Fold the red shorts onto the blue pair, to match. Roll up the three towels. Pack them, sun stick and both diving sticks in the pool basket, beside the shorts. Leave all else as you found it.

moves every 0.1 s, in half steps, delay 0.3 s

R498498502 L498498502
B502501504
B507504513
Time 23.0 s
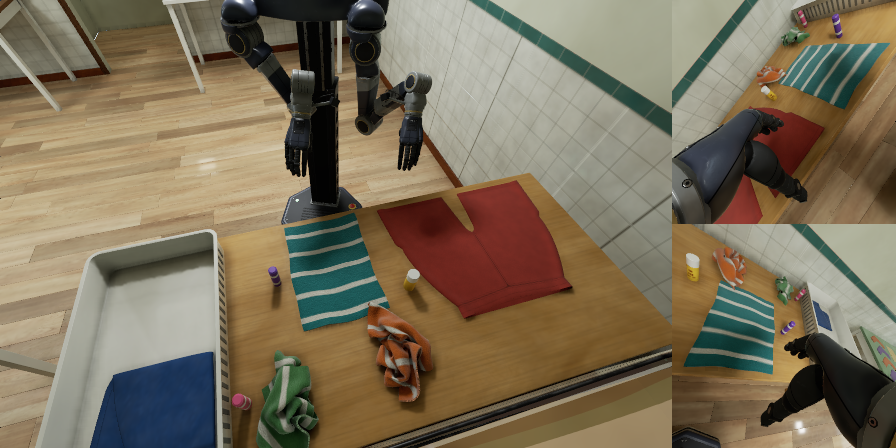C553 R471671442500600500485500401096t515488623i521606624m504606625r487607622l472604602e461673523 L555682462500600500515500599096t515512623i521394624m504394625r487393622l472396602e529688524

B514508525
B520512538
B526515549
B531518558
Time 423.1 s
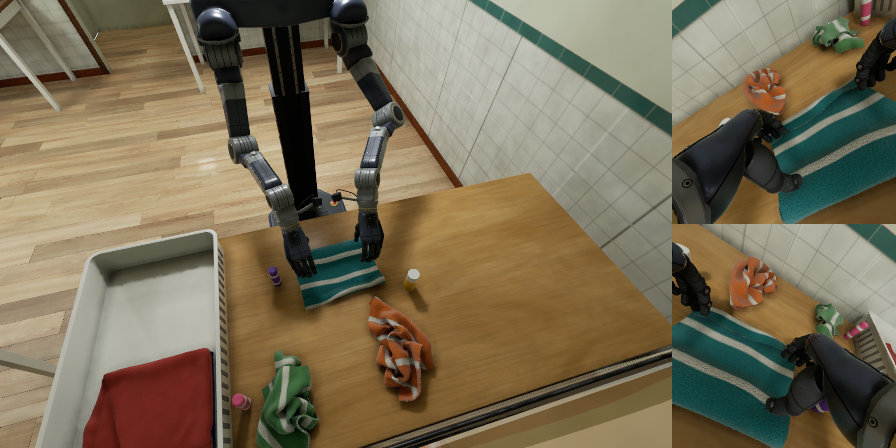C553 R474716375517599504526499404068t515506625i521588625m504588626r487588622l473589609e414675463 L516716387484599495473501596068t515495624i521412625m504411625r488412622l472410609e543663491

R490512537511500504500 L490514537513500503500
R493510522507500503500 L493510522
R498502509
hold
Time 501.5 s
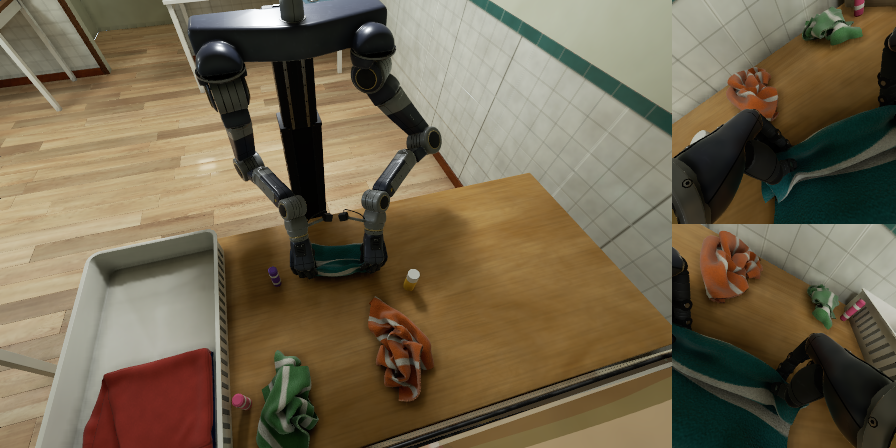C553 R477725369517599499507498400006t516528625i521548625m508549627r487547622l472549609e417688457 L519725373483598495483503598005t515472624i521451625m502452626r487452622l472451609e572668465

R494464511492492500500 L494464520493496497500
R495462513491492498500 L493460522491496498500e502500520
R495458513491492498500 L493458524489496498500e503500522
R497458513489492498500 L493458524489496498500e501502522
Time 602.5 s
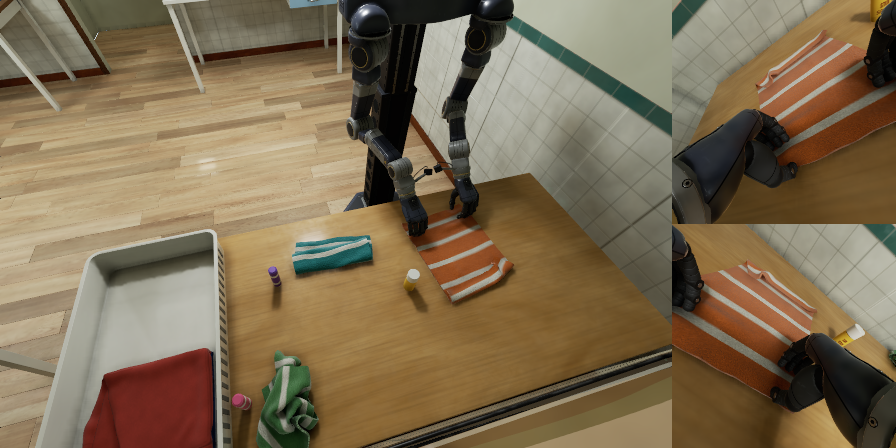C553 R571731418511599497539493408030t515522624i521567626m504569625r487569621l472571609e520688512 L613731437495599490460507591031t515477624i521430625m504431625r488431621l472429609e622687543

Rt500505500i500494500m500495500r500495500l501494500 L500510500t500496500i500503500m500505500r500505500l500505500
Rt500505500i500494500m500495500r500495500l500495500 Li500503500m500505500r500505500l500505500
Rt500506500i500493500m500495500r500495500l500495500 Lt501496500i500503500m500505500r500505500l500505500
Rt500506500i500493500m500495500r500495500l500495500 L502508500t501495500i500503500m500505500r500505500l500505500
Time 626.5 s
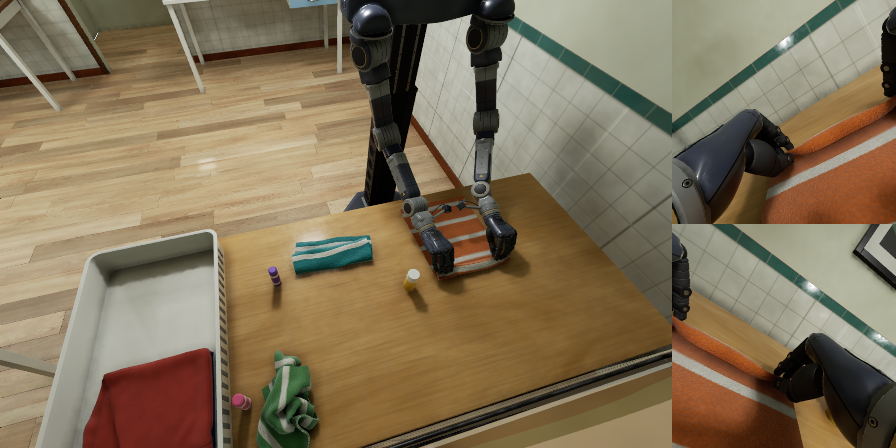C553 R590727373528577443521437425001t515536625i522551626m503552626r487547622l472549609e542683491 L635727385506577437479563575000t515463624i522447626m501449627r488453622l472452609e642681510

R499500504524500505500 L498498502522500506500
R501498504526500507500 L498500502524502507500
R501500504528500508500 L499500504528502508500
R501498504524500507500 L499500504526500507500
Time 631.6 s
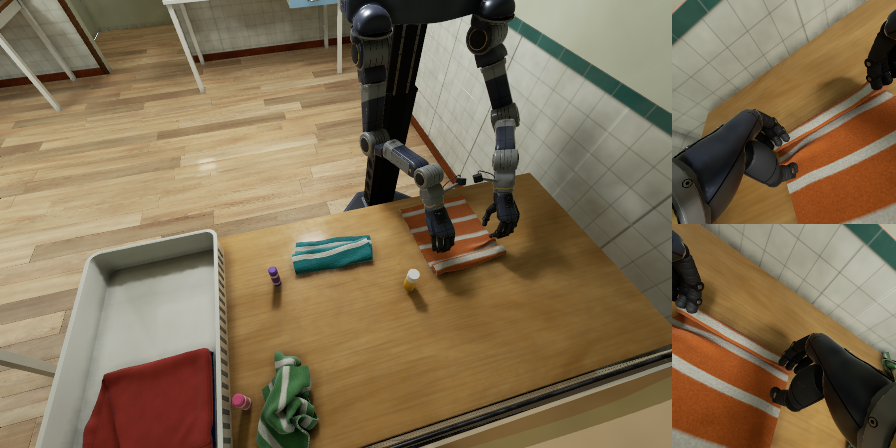C553 R585714392513599500527496404036t515521624i521572625m504572625r488573622l473575609e532683483 L629714404489599494474503596035t515478625i521428626m504428625r488427622l472425609e657673506

R480468549498500502500 L483470553
R479466556 L480466558500500498500
R481468555 L480468558
R483470553500498502500 L481470555500498498500
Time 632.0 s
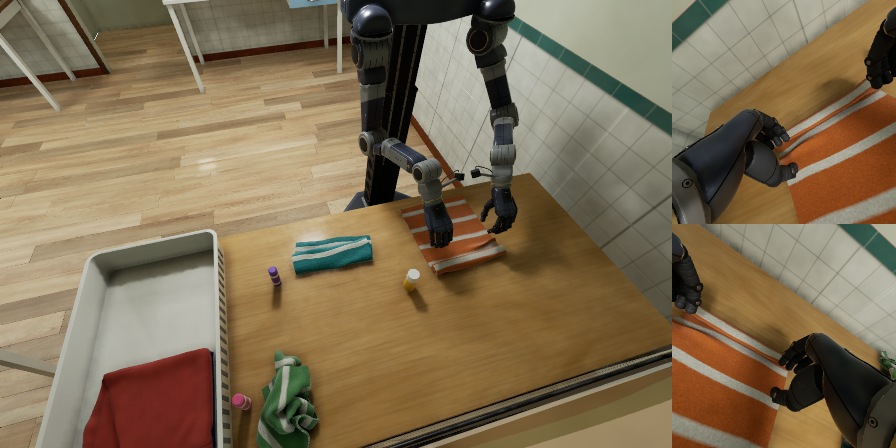C553 R583710398512599499527496404036t515521624i521572625m504572625r488573622l473575609e530685488 L627711411489599493474504596035t515478625i521428626m504428625r488427622l472425609e658676511

R483470553 L483470553499498496500
R483470555498500502500 L483470555e489510527
R483468555498500502500 L482470557502500498500
R484468557 L482470557
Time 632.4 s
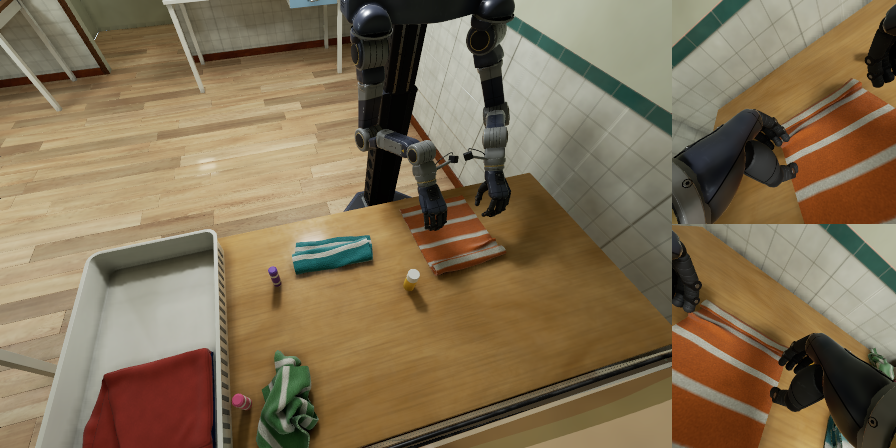C553 R578703410511599499527495404036t515521624i521572625m504572625r488573622l473575609e527687496 L623704423491599492473506596035t515478624i521428626m504428625r488427622l472425609e654680519

R484470557500498502500 L483470555500500498500
R483470555 L484470557
R483470555498500500500 L484472557500500498500e473512535
R484472557 L484474557e467512538
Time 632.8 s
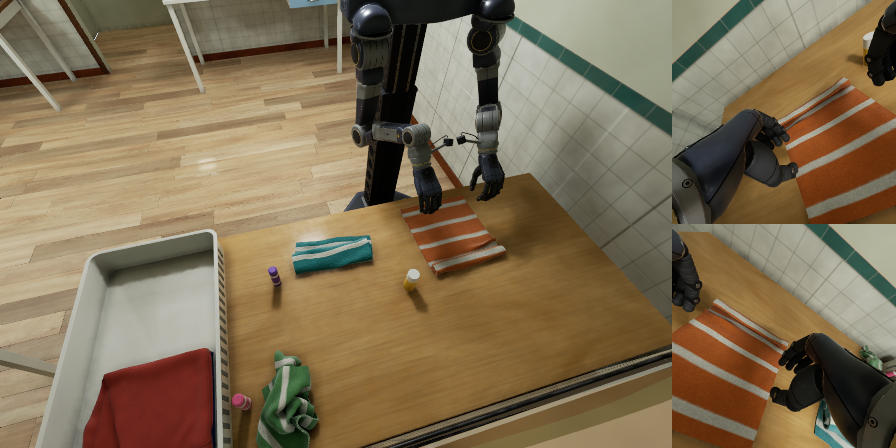C553 R575697422510599497528495404036t515521624i521572625m504572625r488573622l473575609e524688504 L619697435493599491472506596035t515478625i521428626m504428625r488427622l472425609e650683526

R487478544 L487478546500500498500e469510529
R494488520500500500500 L493488522e486506511
R499498504 L499498504500500500500
hold
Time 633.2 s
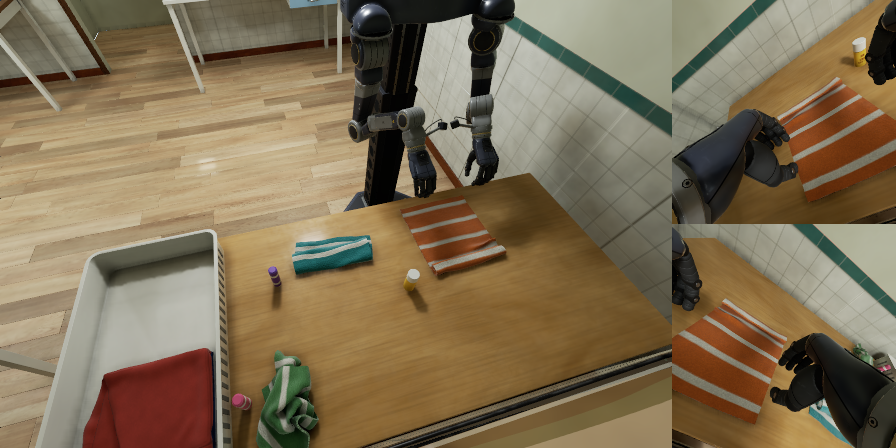C553 R571691433510599496528493404036t515521624i521572625m504572625r488573622l473575609e521688511 L616691446494599490472508596035t515478625i521428626m504428625r488427622l472425609e642686535

hold
hold
hold
R499498504 L497498505
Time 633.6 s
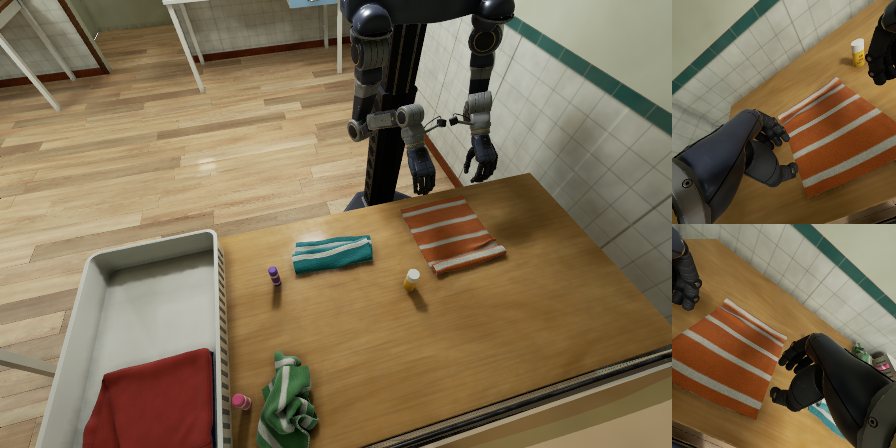C553 R571691433510599496528494404036t515521624i521572625m504572625r488573622l473575609e521688511 L616691446494599490472508596035t515478625i521428626m504428625r488427622l472425609e641686535

hold
hold
L500500502
hold
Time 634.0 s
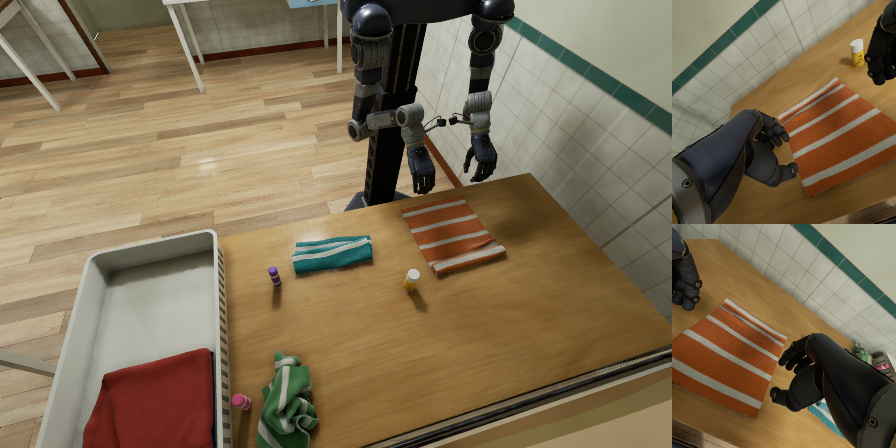C553 R571690434510599496528493404036t515521624i521572625m504572625r488573622l473575609e521688511 L616691447494599490472508596035t515478625i521428626m504428625r488427622l472425609e641686535

R498500502
R498508502e500508500 L498506502e506506499
R498520502e500522500 L498520502e506520499
R498534502e500534500 L500536502e502534500
R500544500e499540504 L500546502e492542508
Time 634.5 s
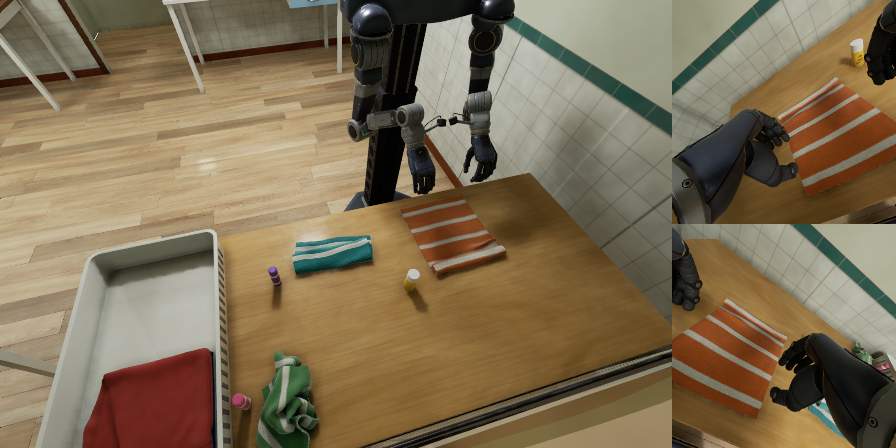C553 R571691434510599496528493404036t515521624i521572625m504572625r488573622l473575609e521688511 L616691447494599490472508596035t515478625i521428626m504428625r488427622l472425609e641687535

R500548500e497540507 L500548502e486544511
R498544502e497540505 L500544502e492542508
R498540502e498540502 L499540504e498540502
R500536502e500540500 L498538502e502540500
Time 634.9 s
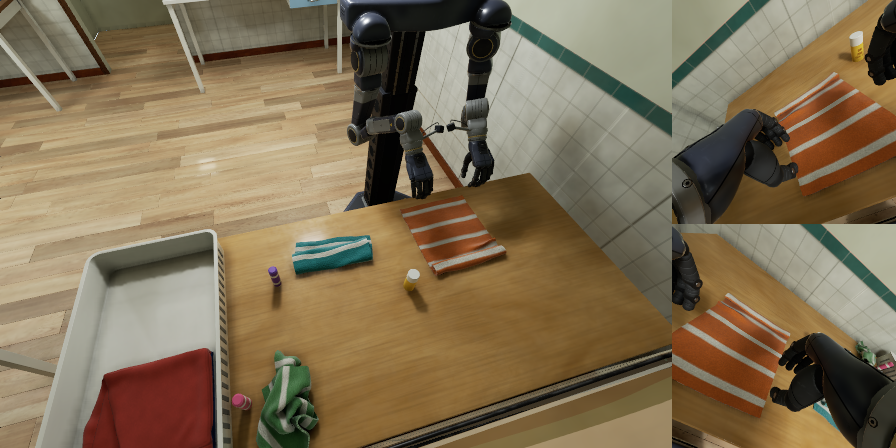C553 R571699434510599496528494404036t515521624i521572625m504572625r488573622l473575609e521696512 L616700447494599490472508596035t515478625i521428626m504428625r488427622l472425609e640695537

R500536502e502540498 L500536502e503538497
R500536502e500540498 L500536502e503540497
R498538502e500540500 L498538502e500540500
R498538502e500540500 L498540502e498540500
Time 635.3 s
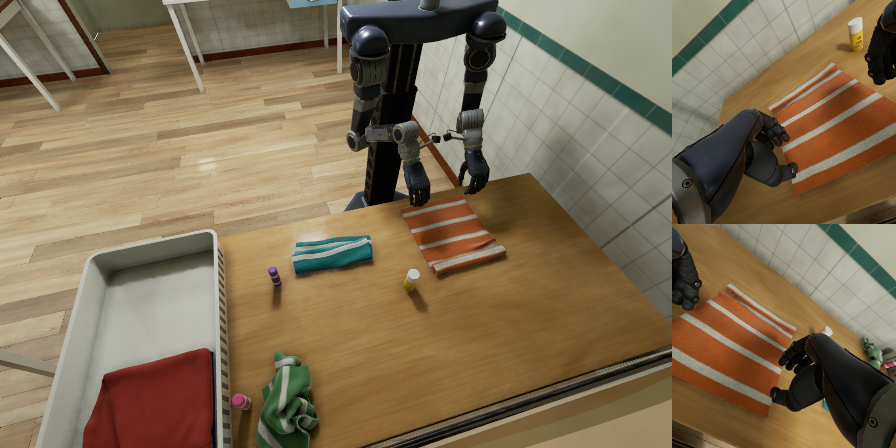C553 R571709434510599496528493404036t515521624i521572625m504572625r488573622l473575609e521705512 L616709447494599490472508596035t515478625i521428626m504428625r488427622l472425609e640704537

R498534502e501540496 L500534502e507538494
R500520502e504536489 L500520502e519532484
R500506500
hold
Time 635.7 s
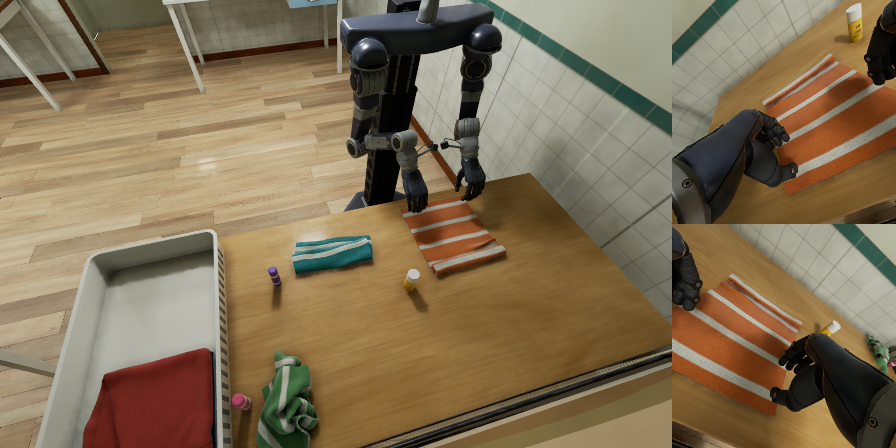C553 R571717434510599496528493404036t515521624i521572625m504572625r488573622l473575609e521714512 L616718447494599490472508596035t515478625i521428626m504428625r488427622l472425609e640713536

L498500502
hold
hold
R503512503 L503512503
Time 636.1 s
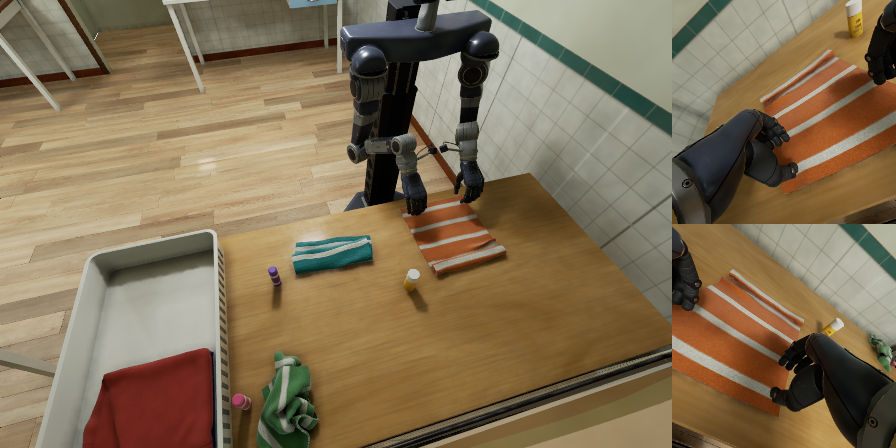C553 R571719434510599496528493404036t515521624i521572625m504572625r488573622l473575609e521716511 L616719447494599490472508596035t515478625i521428626m504428625r488427622l472425609e642715535

R505524503500498500500 L505522503502500500500
R505526505 L503522503502500502500
R503524503502500500500 L501522504e495502515
R503522503 L503520503e505500511
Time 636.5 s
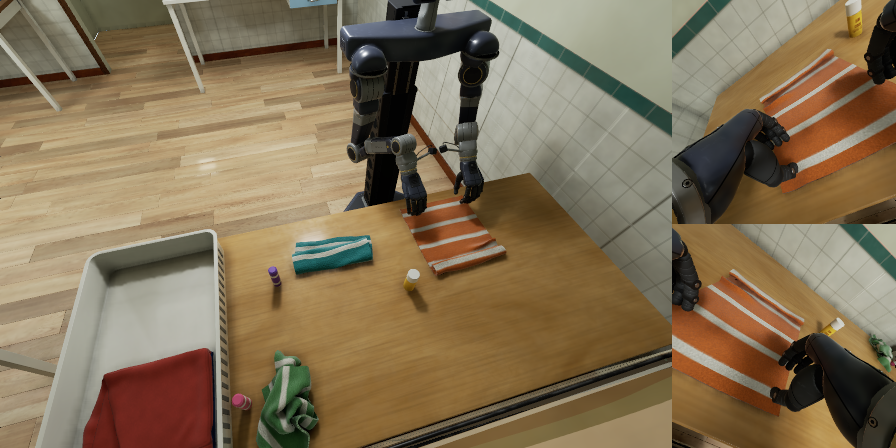C553 R572721434510599496528494404036t515521624i521572625m504572625r488573622l473575609e521716513 L616721447494599491472507596035t515478625i521428626m504428625r488427622l472425609e639715538

R500520502 L502518502502498500500e515496505
R500516502 L500518502e519494502
R500516502 L498516502
R498514502 L500514502
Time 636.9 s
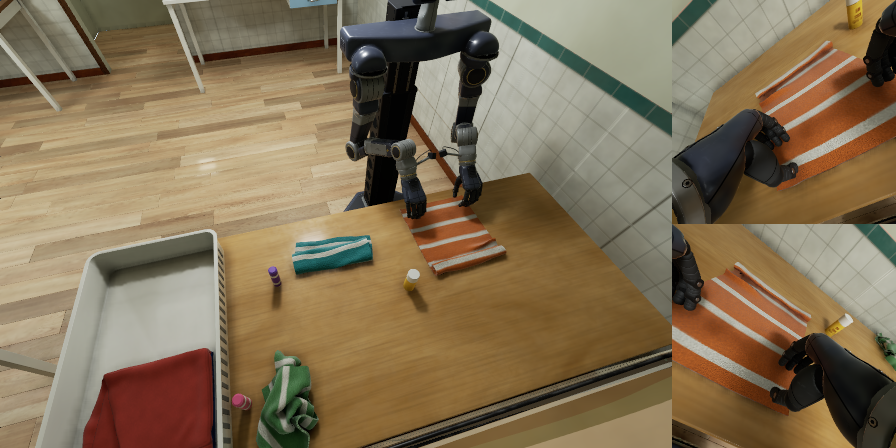C553 R572726434510599497528495404036t515521624i521572625m504572625r488573622l473575609e519716515 L617726447493599492472506596035t515478625i521428626m504428625r488427622l472425609e640715540

R498510502 L500512502
R498506502
R500502500
L498500502
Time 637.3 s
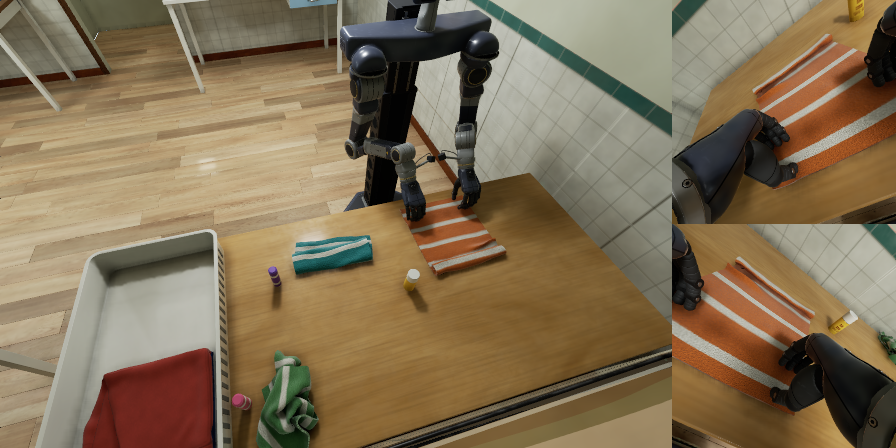C553 R572730435510599497528494404036t515521624i521572625m504572625r488573622l473575609e519716517 L617730448493600493472505596035t515478624i521428626m504428625r488427622l472425609e644714541

hold
hold
hold
hold
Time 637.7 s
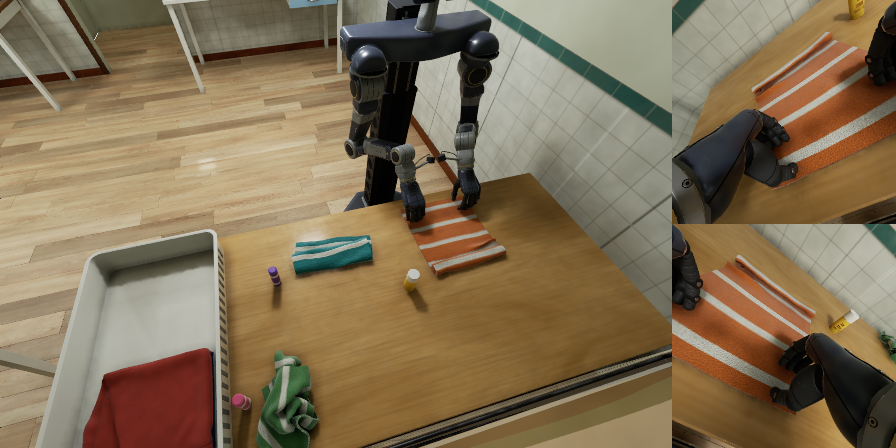C553 R572730434510599497528495404036t515521624i521572625m504572625r488573622l473575609e519716517 L617730448493599492471505596035t515478624i521428626m504428625r488427622l472425609e645714541

Rt501500500 L500500500
R500500500 L500500498t500501500
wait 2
Rt500501500
hold
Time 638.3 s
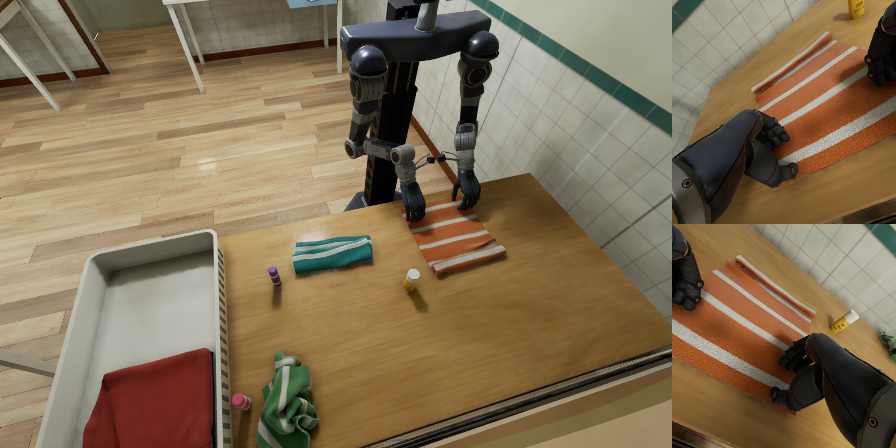C553 R573730434510599497528495404036t515521624i521572625m504572625r488573622l473575609e519716517 L617730447493599493472505596036t515479624i521428626m504428625r488427622l472425609e644714541

R500502502
R500504502 L500504502
R500508502 L500506502
R500508502 L498506500
R500508502 L498506500t499500500
R500508500
Lm500501500
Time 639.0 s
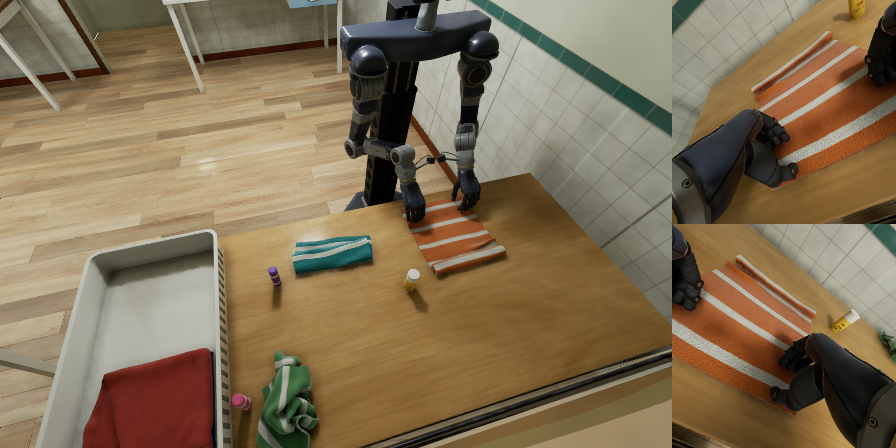C553 R573731434510599497528494404035t515522624i521572625m504572625r488573622l473575609e519716518 L617731447493599492471505596036t515478624i521428626m504428625r488427622l472425609e644714541

L500506498
hold
hold
Rt500504500i500496500m500496500r500495500l500495500 Lt500497500i500505500m500504500r500504500l500504500
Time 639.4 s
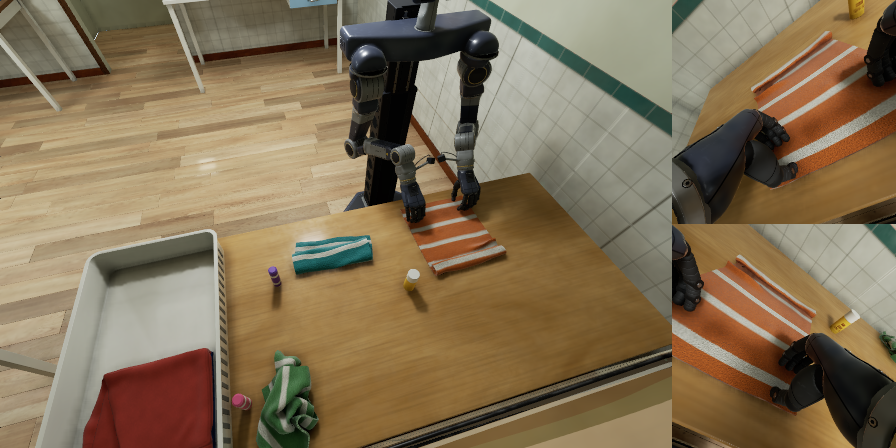C553 R573731434510599497528494404035t515522624i521572625m504572625r488573622l473575609e519716517 L617731447493599492471505596035t515478624i521428626m504428625r488427622l472425609e644714541

Rt500505500m500495500 L500506500t500496500i500506500m500505500r500505500
Ri500496500m500495500r500495500l500495500 Li500506500m500505500r500505500l500505500
Rt500505500i500496500m500495500r500495500l500495500 Lt500496500i500507500m500505500r500505500l500505500
Rt500505500i500496500m500495500r500495500l500495500 Lt500496500i500507500m500505500r500505500l500505500
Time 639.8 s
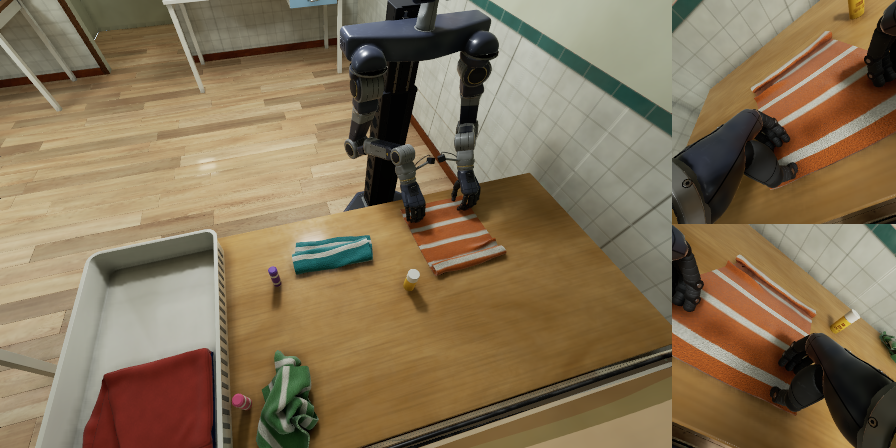C553 R573731434510599497528495404031t515523624i521569625m504569625r488569622l473571609e519716517 L617731447493599493471505596031t515477624i521432626m504431625r488431622l472428609e644714541

Ri500496500m500495500r500495500l500495500 L500506498t500495500i500507499m500505500r500505500l500506500
Rt500505500i500495500m500495500r500494500l500495500 Lt500495500i500507499m500505500r500505500l500506500
Rt500506500i500495500m500495500r500494500l500495500 Lt500495500i500506500m500505500r500505500l500506500
Ri500495500m500495500r500494500l500496500 Lt500494500i500505500m500505500r500505500l501506500
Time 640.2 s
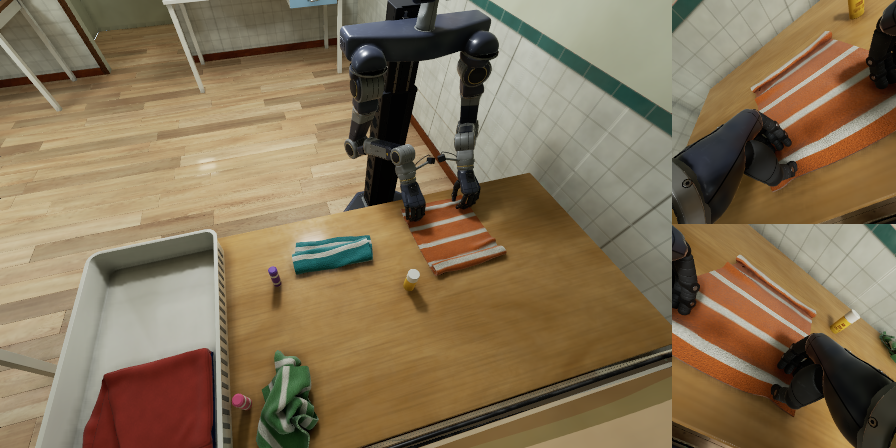C553 R573731434510599497528494404023t515526625i521564625m504564625r488563622l472565609e519716517 L617731448493599492471505596022t515475624i521440626m504437625r488437622l472435609e644714541

Rt500506500i500495500m500494500r500494500l500495500 Lt500494500i500505500m500505500r500505500l501506500
Rt500507499i500495500m500494499r500494500l500495500 Lt500494500i500506500m500505500r500505500l500506500
Rt500507499i500495500m500493499r500494500l500495500 Lt500493500i500506500m500505500r500505500l500506500
R498510502t500507500i500495500m500498499r500494499l500495500 Lt500495500i500506499m500506500r500505500l500506500
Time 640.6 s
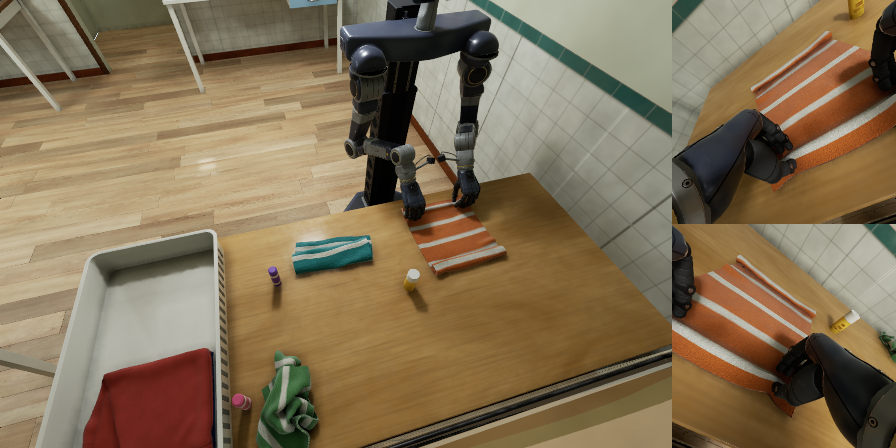C553 R573731434510599497528494404014t515530625i521558625m504560626r488556622l472559609e519716517 L617731447493599492471505596011t515471625i521446626m504442625r488443622l473442610e644714541

Rt499501500i500494500r500495499l500495500 L500506500t500498499m500506499r500505500l500505500
Ri500493499l500495500 Lm500506500r500505500
Rt499504499i500495499m500499500r500500501l500498500 Lt500489498m500502499
Rt501515496i499492497m500496499r500501500 Lt501477493i498510496m501504497
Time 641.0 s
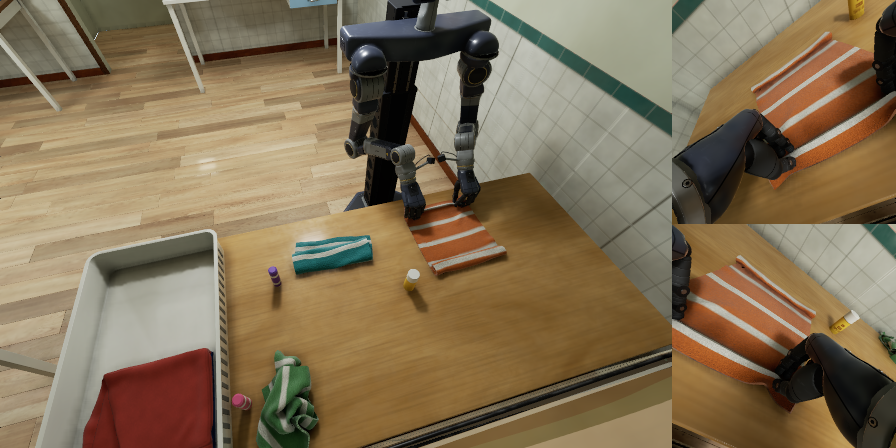C553 R573731434510599497528494404006t516535625i521554626m504557626r488548621l472553609e519716518 L617731447493599492471506596005t515469625i522450626m504448626r488449622l472450610e644714541

Rt502527490i499487494m501493497 Lt503466487i498515493m501506495
R498510502t503534484i498482491m501491495l500499500 Lt504465484i497519491m501508495
Ri498481491r500499500 Lm500508496
Rm500492496
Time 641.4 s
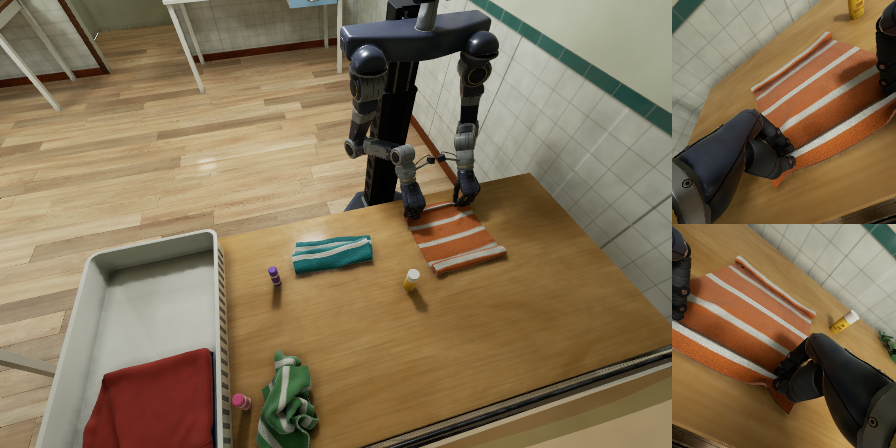C553 R573731434511599496528494404003t516536625i521553626m504555625r488548621l472550609e519716518 L617731448493599492472506596002t515466625i520449626m504449625r488452622l472451610e645714541

Rt503531485
hold
Lt503467485
L500506498
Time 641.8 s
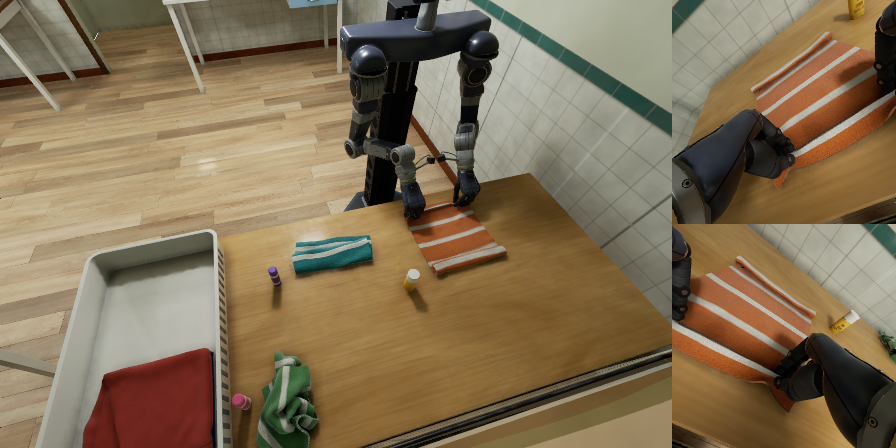C553 R573731434511599497528494404001t515538624i520554626m504555625r488547622l472549609e519716518 L617731447493599492471506596000t516465624i523449626m503449625r488453622l472451610e645714541

hold
hold
L500508500
hold
R498512502 L500506500
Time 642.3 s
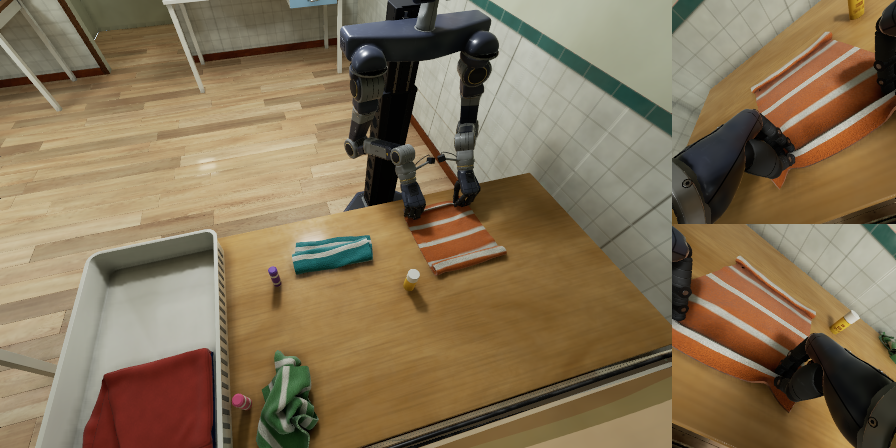C553 R573731434511599496528494404001t515538624i520554626m504555625r488547622l472549609e519716518 L617731447493599492471506596000t516464625i523449626m503450625r488453622l472451610e644714541

hold
hold
R496504501502500500500 L500500498498502500500
R496496501500500498500 L500492498496502501500
R496488501497502497500 L501484496495502503500m502509496
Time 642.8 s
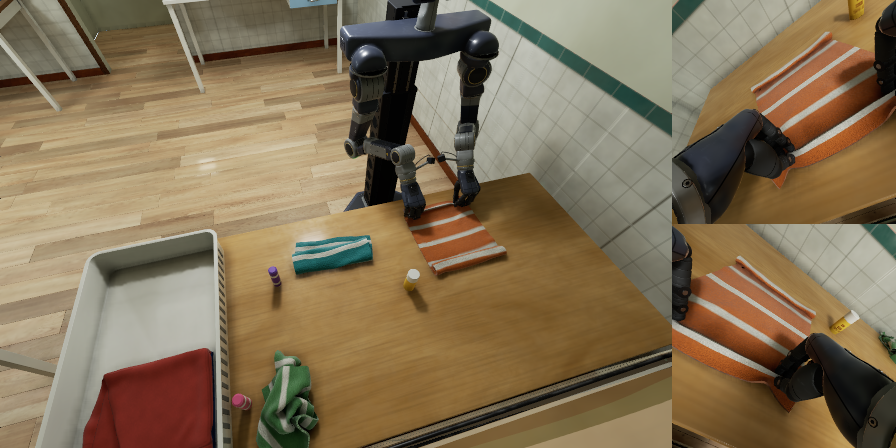C553 R573731434511599496528493404001t515538624i520554626m504555625r488547622l472549609e519716518 L617731447493599492471506596000t516464625i523449626m503450625r488453622l472451610e645714541

R498480502497502497500 L501478496495502503500
R498474502497502497500 L502474498494502501500
R498472500495500497500 L499472496494502499500
R501468496493500497500 L500468492492502500500
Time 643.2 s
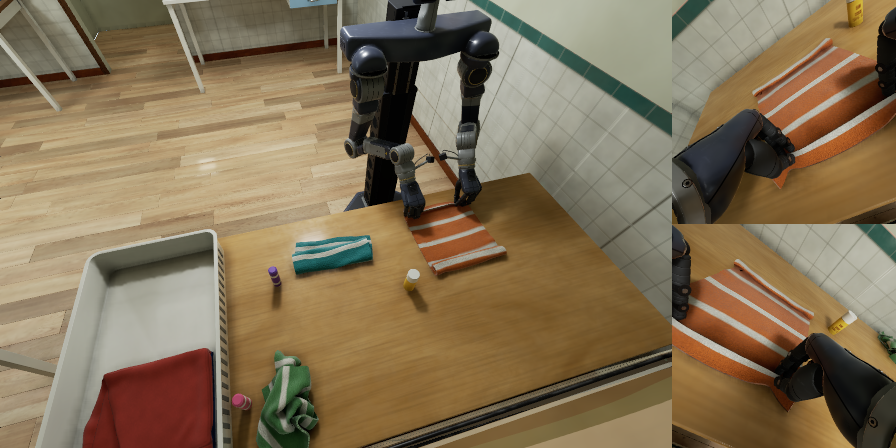C553 R573728434513599495527492404001t515538624i520554626m504555625r488547622l472549609e519716518 L617728446491599489473508596000t516464625i523449626m505449625r488453622l472451610e646714541

R502464491493500497500 L503464487491500498500
R505460487493500497500 L505460485491500498500
R504458481491500498500 L503460485493500497500
R506458480491500498500 L505460485493500497500
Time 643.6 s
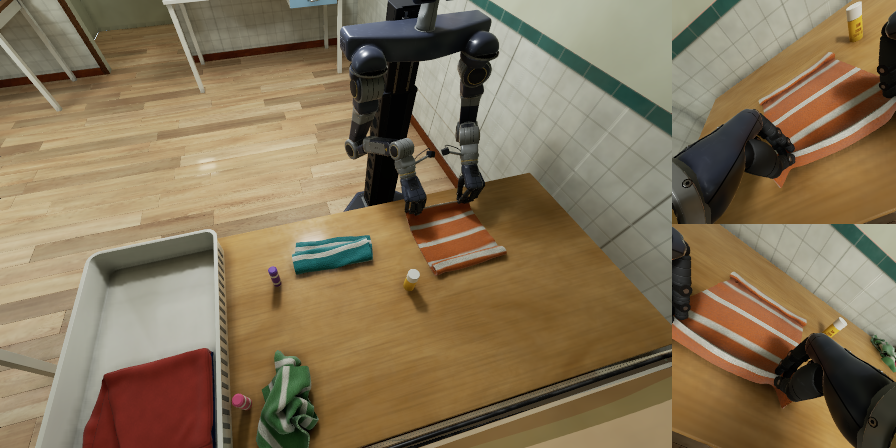C553 R573721433515598491527487405001t515538624i520554626m504555625r488547621l472549609e519716516 L618721444492598484474514596000t516464625i523449626m505449625r488453622l472451610e641715539

R506458480493500497500 L506458480491500498500
R507460478494500499500 L506458478494500499500
R505462476 L504460479496500499500
R506462478496500499500 L505460476496500499500
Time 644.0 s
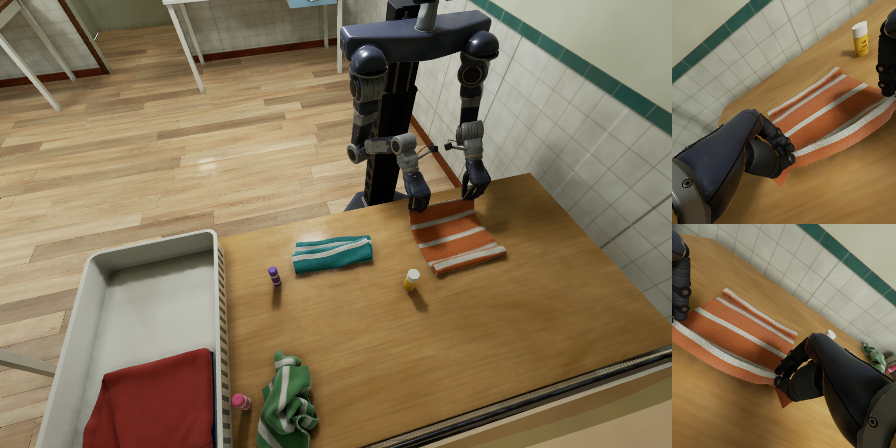C553 R574712428517598485527481405001t515538624i520554626m504555625r488547621l472549609e522717508 L619712440494597478474520595000t516464625i523449626m505449625r488453622l472451610e645714532

R507460476i499479491 L507460476494500499500
R507460474496500499500 L507460476
R506460472496500499500 L507462474496500499500
R508464472496500499500 L508464472496500499500
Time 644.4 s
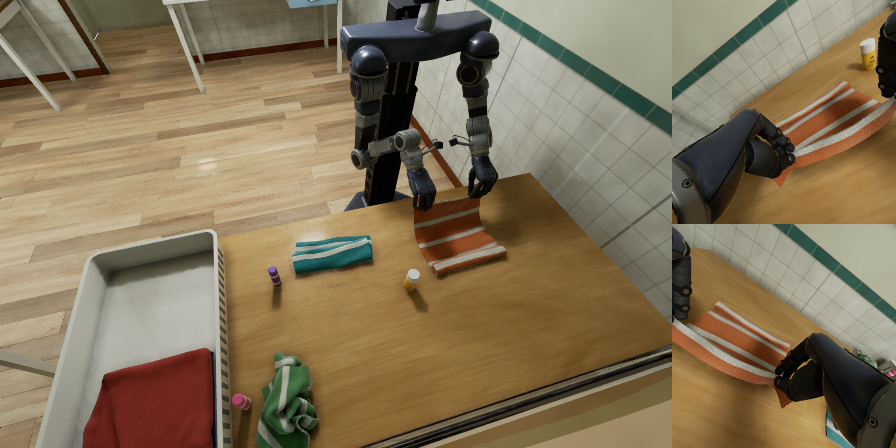C553 R576703422517597482526478406001t515539624i521555626m504555625r488547621l472549609e527716498 L620703434494597475475523594000t516464625i523449626m505449625r488453622l472451610e654709520

R508466472496500499500 L508464470496500499500
R508466472495500497500 L506466470496500499500
R508468470495500497500 L506468472496500499500e518474468
R508472470496500499500 L508472472496500499500e516474472
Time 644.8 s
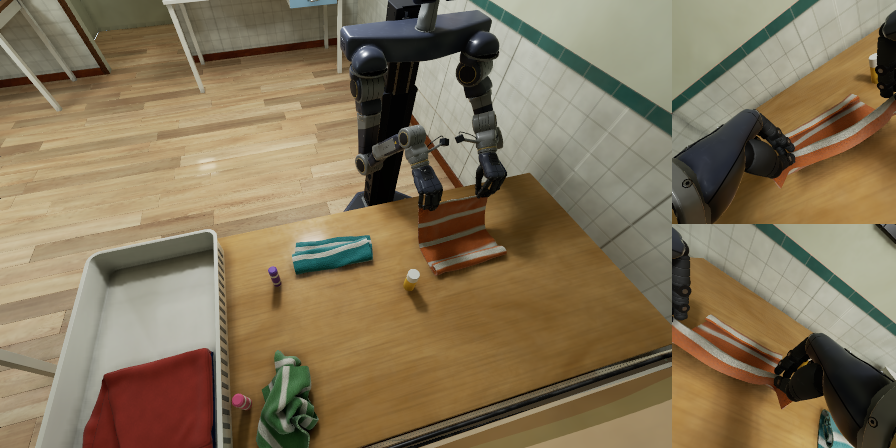C553 R578695415518596479526475407001t516538624i521554627m504555625r488547621l472549609e531713487 L622695427495596472475526593000t516464624i523449626m505449625r488453622l472451610e659703510

R508474470496500499500 L508474470494500499500e513478475
R508474470496500499500 L507474468494500499500e509480474
R508474470496500499500 L509474467496500499500
R509476467496500499500 L509476467496500499500
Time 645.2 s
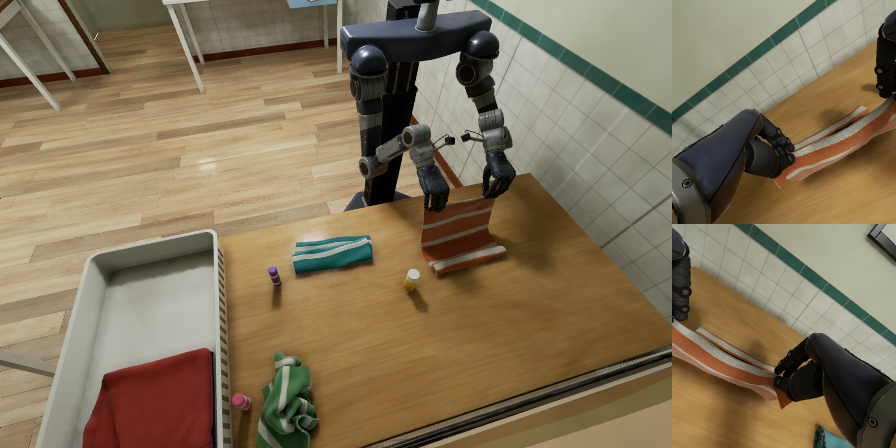C553 R580689408519595476526472408001t516539624i521555627m504555625r488547621l472549609e533710479 L624688420496595469475529592000t516464624i523449626m505449625r488453622l472451610e662698503

R509478465496500499500 L509478467496500499500
R509480465494500499500 L509480467496500499500
R507484468 L507482468496500499500
R504490483498500498500 L504488481496500499500
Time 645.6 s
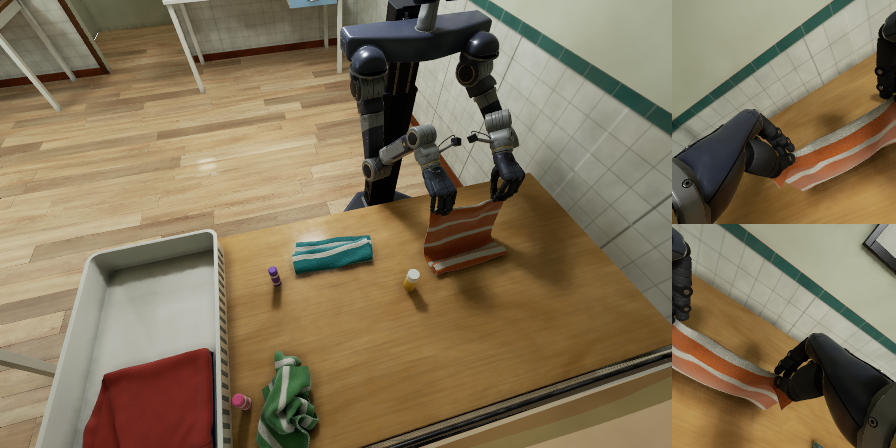C553 R582684400520595474526469408001t516539624i521555627m504555625r488547621l472549609e536706472 L626683412496594466475532592000t516464624i523449626m505449625r488453622l472451610e664693498

R501494496
hold
hold
hold
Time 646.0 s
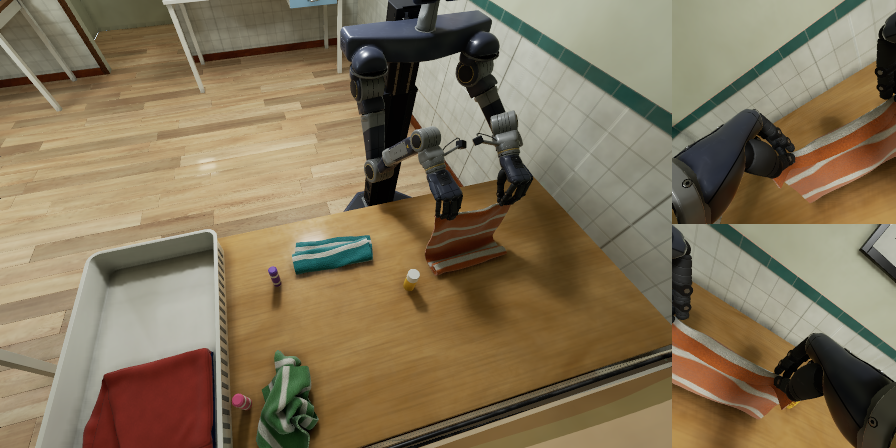C553 R584682395520594472526467409001t516539624i521555627m504555625r488547621l472549609e537704469 L627681407497593465475534591000t516464624i523449626m505449625r488453622l472451610e664691495

hold
hold
hold
hold
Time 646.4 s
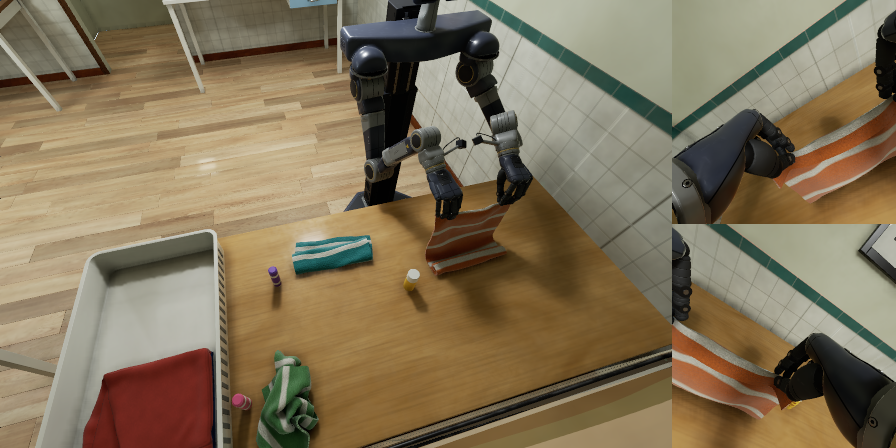C553 R584681395520594472526467409001t516539624i521555627m504555625r488547621l472549609e537704469 L627681407497593464475534591000t516464624i523449626m505449625r488453622l472451610e664691495

hold
hold
hold
hold
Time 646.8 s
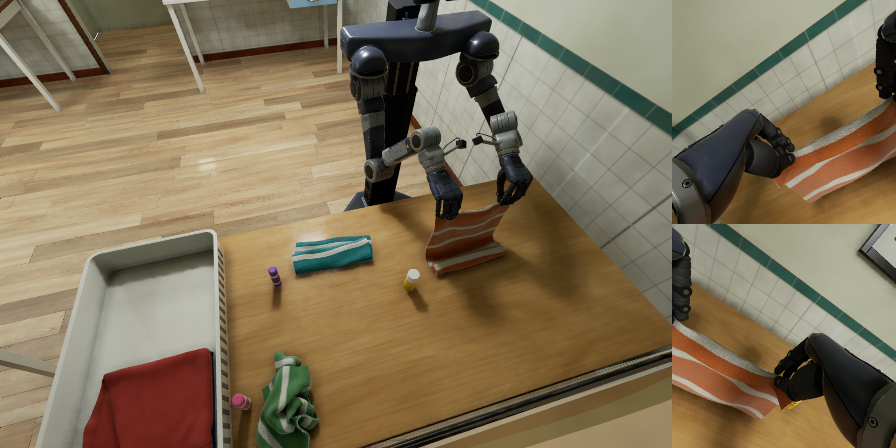C553 R584681395520594472526467409001t516539624i521555627m504555625r488547621l472549609e537704469 L627681407497593464475534591000t516464624i523449626m505449625r488453622l472451610e664691495

hold
hold
hold
hold
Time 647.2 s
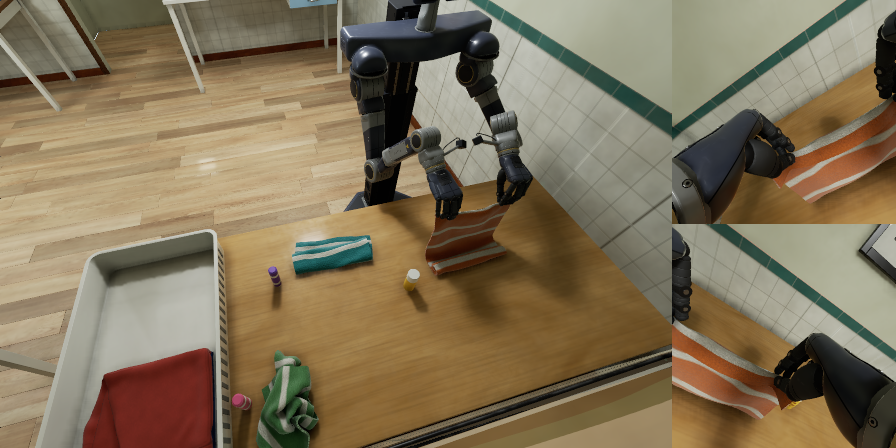C553 R584682395520594472526467409001t516539624i521555627m504555625r488547621l472549609e537704469 L627681407497593464475534591000t516464624i523449626m505449625r488453622l472451610e664691495

hold
hold
hold
R500490500 L500490498
R500480498498502498500 L501482496
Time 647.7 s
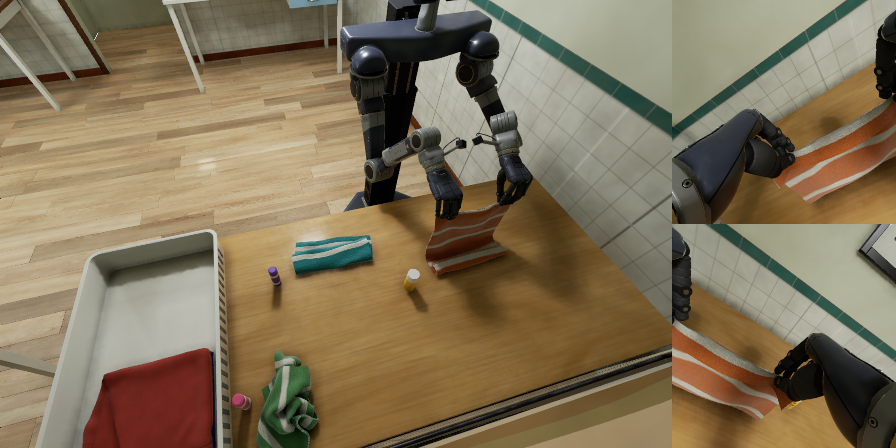C553 R584682395520594472526467409001t516539624i521555627m504555625r488547621l472549609e537704469 L627681407497593464475534591000t516464624i523449626m505449625r488453622l472451610e664691495

R501478496 L501480496
R502480498498500498500 L502482498
R500486500 L502488500
L500494500
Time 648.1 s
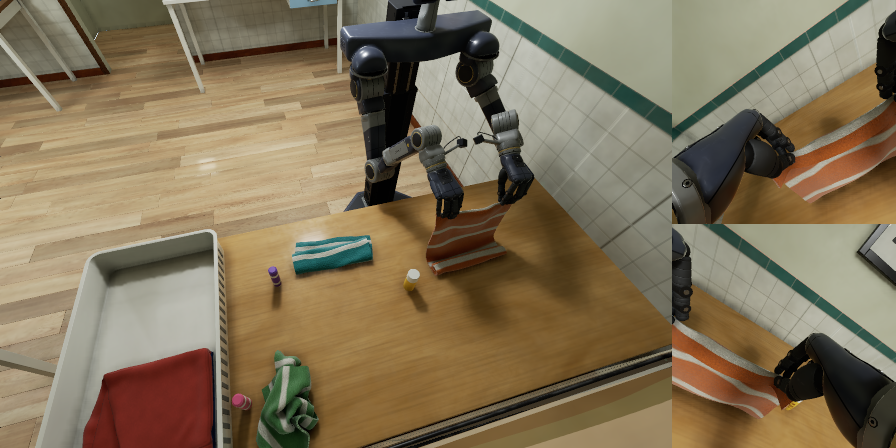C553 R584679394520593471525466409001t516539624i521555627m504555625r488547621l472549609e538703467 L628679406497593464475534591000t516464624i523449626m505449625r488453622l472451610e664689493

hold
hold
hold
hold
